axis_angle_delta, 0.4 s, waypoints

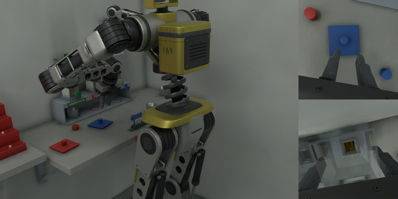R 614 -187 299, 17 2 -99, 10 -99 0, 90. L 366 59 113, 36 1 -93, 4 -100 0, 30. Base. Camera -812 870 610, 70 -64 -32, -69 -73 -4

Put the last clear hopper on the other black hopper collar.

right position: 0.0 0.0 -0.5; rotation: 0.36 -0.90 -0.22 0.1; gripper: 8.4
left position: 0.0 0.0 0.0
base: 0.0 0.0 0.0
